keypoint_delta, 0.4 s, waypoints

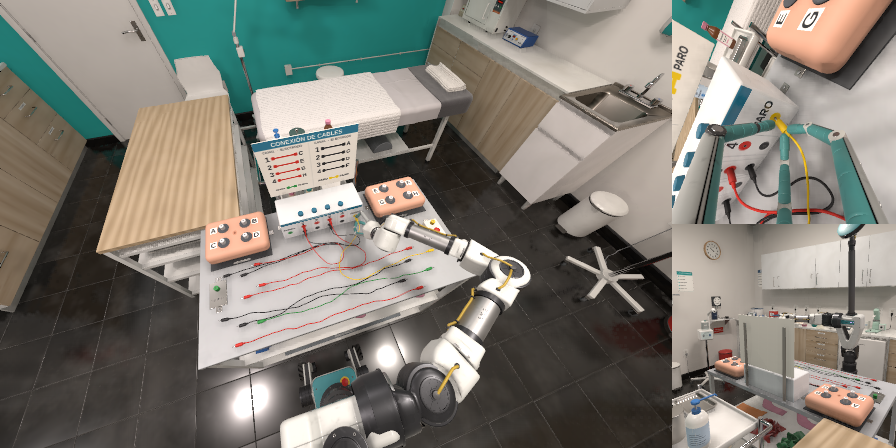R 104 914 611, -29 63 72, 23 77 -59, 15, tips 0 -22 199, 8 8 201, -8 6 200. Base. Camera 968, 0 84 55, 100 0 0

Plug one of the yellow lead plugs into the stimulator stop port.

R499498504504511492497488510t500500501i492497497m508497497 B500500500
